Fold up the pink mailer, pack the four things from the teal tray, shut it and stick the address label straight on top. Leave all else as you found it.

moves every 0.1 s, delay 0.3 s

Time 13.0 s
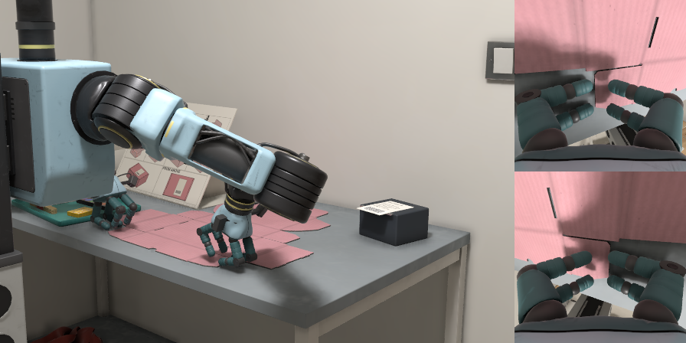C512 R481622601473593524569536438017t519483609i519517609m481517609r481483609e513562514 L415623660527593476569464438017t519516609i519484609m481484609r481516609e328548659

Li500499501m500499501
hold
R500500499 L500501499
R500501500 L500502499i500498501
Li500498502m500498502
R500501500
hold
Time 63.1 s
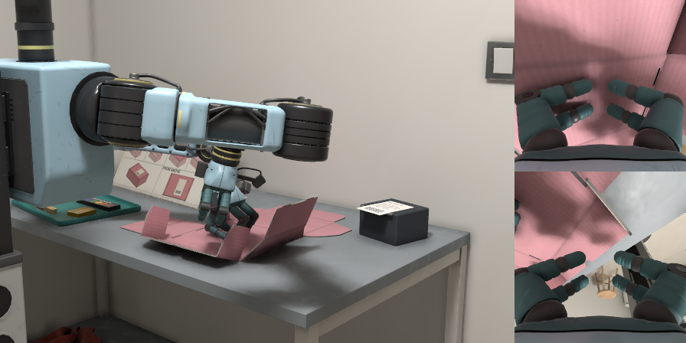C512 R473601602477597504500504400031t519476609i519524609m481524609r481476609e518543532 L487623641526594479573467440017t519517609i519483609m481483609r481517609e398559656

R472536517513538484500
R478530515511531487500 Li500492506
R486519510507520491500
R493510505
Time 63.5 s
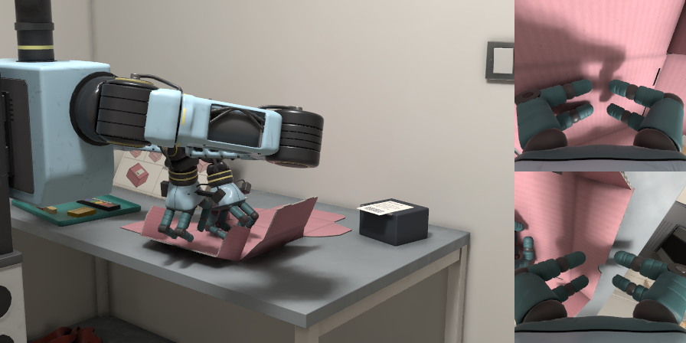C512 R462612606506597522456523413031t519476609i519524609m481524609r481476609e516547541 L487623641526594479573467440017t519517609i519483609m481483609r481517609e398559656

hold
hold
hold
hold
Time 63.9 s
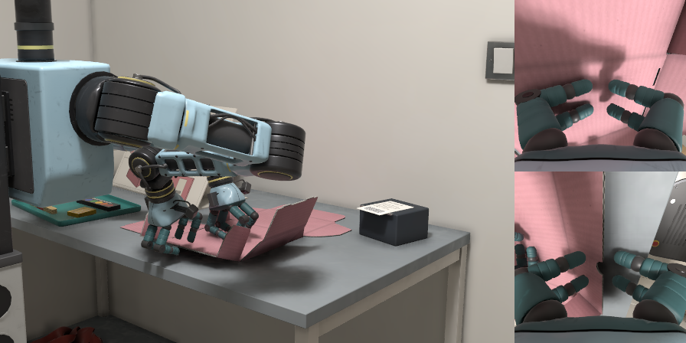C512 R458618609521594527441534427031t519476609i519524609m481524609r481476609e509555552 L487623641526594479573466440017t519517609i519483609m481483609r481517609e398559656

hold
hold
R501501500
hold
R501501500 Lm500483509
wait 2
R501505501
R502509503
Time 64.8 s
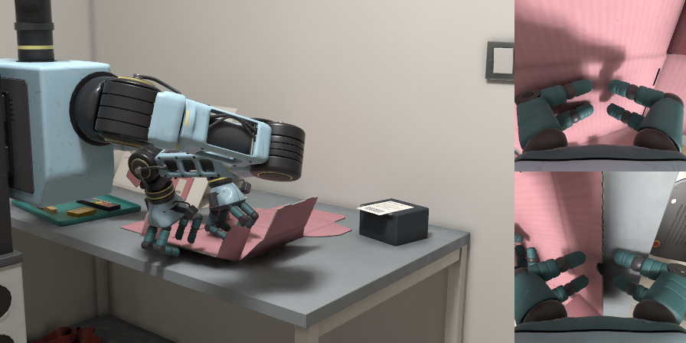C512 R458618609522594527441535427031t519476609i519524609m481524609r481476609e509555553 L487623641526594479573466440017t519517609i519483609m481483609r481517609e398559656

R503511505
R504510506
R506506508
R507502509499500500500t500501500i500499500m500499500r500501500 Li500492505
R507496509498500501500t500503499i500495498m500495498r500505498
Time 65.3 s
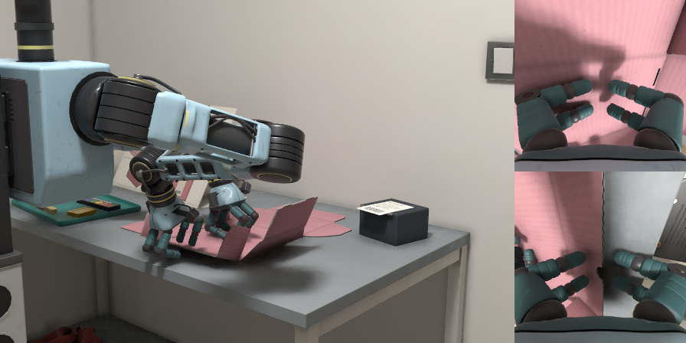C512 R459621610522594527441534427031t519476609i519524609m481524609r481476609e509556552 L487623641526594479573466440017t519517609i519483609m481483609r481517609e398559656

R507491508497500503500t500505500i500495500m500495500r500504500
R506487507495500504500m500495500r500504500
R506484507494500505500t500501500i500498500m500498500r500502500
R506483508493500506500t500504497i500492495m500493495r500507496
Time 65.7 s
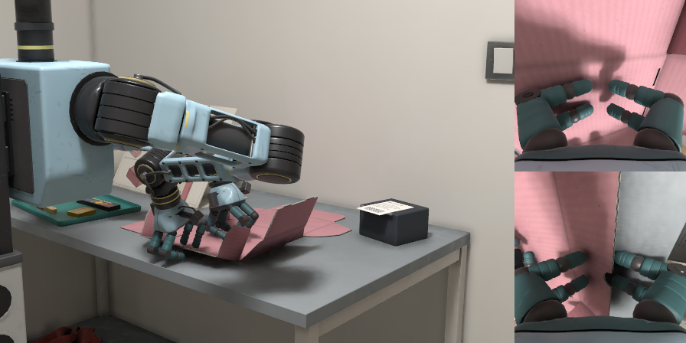C512 R461622612521594526441534427029t519477609i519522609m481523609r481478609e508556553 L487623641526594479573466440017t519517609i519483609m481483609r481517609e398559656

R507483510492500507500t500506496i500490493m500490493r500510494
R508485511491500507500t500508494i500486490m500486490r500513491
R509487512490500508500r500509494
R510489513490500508500i500492495m500492495r500505497
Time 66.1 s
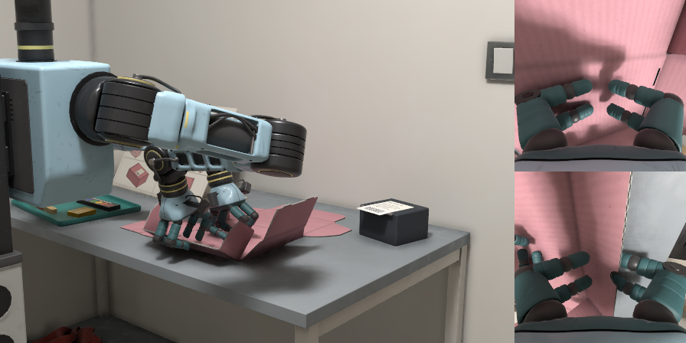C512 R463617615517597520439526425021t519481608i519518608m481519608r481482608e509553553 L487623641526594479573466440017t519517609i519483609m481483609r481517609e398559656

R510491513491500508500t500503497i500497498m500497498r500501501
R510494513492500507500t500503496i500497498m500497498r500501500
R509497512493500506500t500503496i500496497m500496497r500503499
R507499509495500504500t500508495i500490495m500490495r500510496
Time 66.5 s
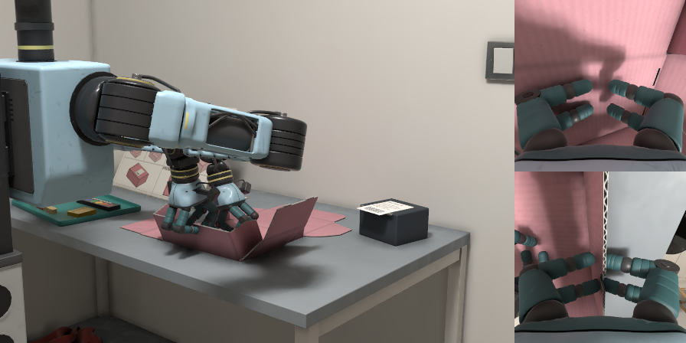C512 R465613618508599509437512423005t519487606i519508602m481508602r481493601e509551554 L487623641526594479573466440017t519517609i519483609m481483609r481517609e398559656

R505501506t500509495i500490495m500490495 Lm500482510
R503502504499500501500t500508495i500490495m500490495r500510495
Rt500505497i500491494m500490494
R501504501i500490493m500490493r500510493
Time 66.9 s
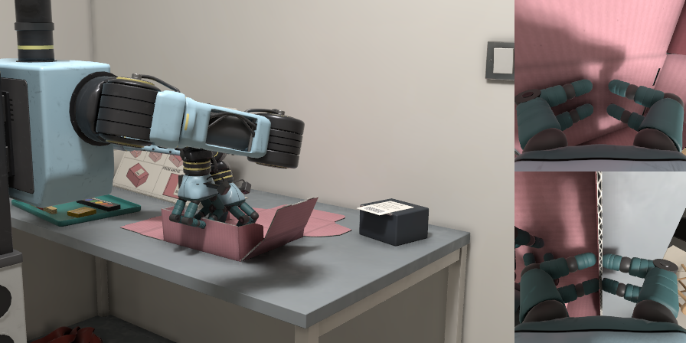C512 R468612621501600501437501423001t519489605i519507603m481507603r481493603e508551557 L487623641526594479573466440017t519517609i519483609m481483609r481517609e398559656

Li500493505
hold
Rr500510492
hold
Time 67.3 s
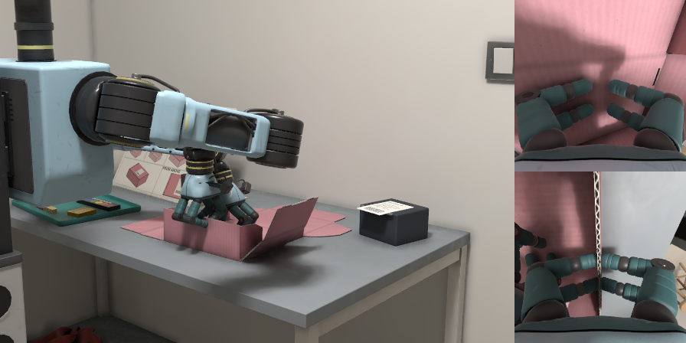C512 R469612622500600500437500423000t519493605i519506604m481506604r481493604e508551557 L488623641526594479573466440018t519517609i519483609m481483609r481517609e398559656

hold
Rt500504497 L497499501
L496486502
L492468506499498500500
Ri500491493 L490452510497496500500i500500499m500487505
R499503499 L489449515493490502500i500505496m500503497
Rm500490492 L490455520487483504500i500506496m500513492
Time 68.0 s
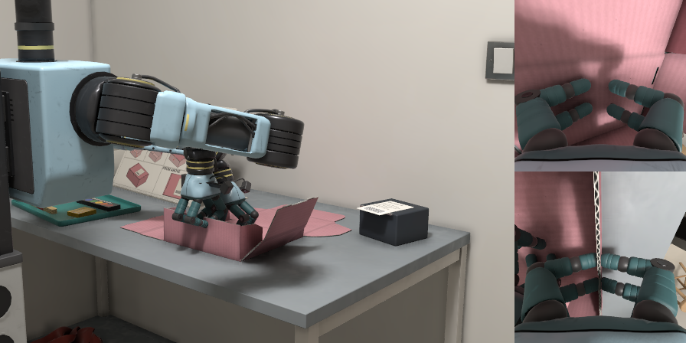C512 R469612622500600500436500423000t519492605i519506604m481506604r481493604e508551557 L487621641526594479573467440021t519517609i519479612m481480613r481517609e397559656

L491466525482476506500m500514492
L492472527479471508500m500510494
L493476528478469509500i500501499
L493478528477468509500
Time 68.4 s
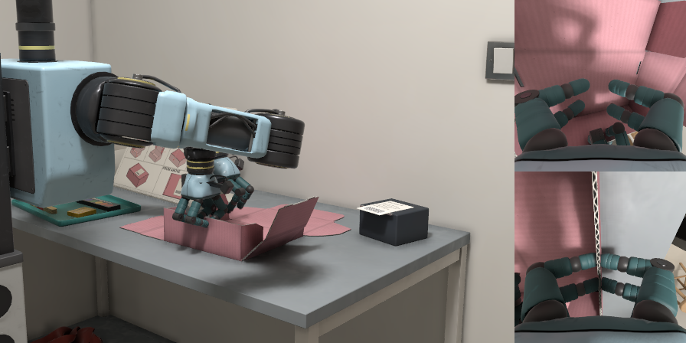C512 R469612622500600500437500423000t519492605i519506604m481506604r481493604e508551557 L484606646527593476579464450020t519517609i519481611m481473615r481517609e393553661

L493478528477468508500
L493479528477467508500
L492479528477467508500
L492479528477468509500
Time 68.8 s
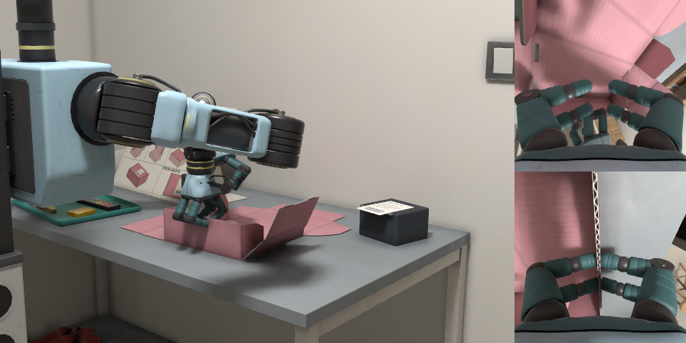C512 R469612622500600500437500423000t519492605i519506604m481506604r481493604e508551557 L482598655529588463593465489018t519517609i519483609m481483609r481517609e390552663

L493479528478468509500
L494480528478468509500t500506500i500494500m500494500r500506500
L498485526478468508500t500516506i500484507m500484507r500516507
L502492524477468508500t500523518i500474522m500474522r500526522
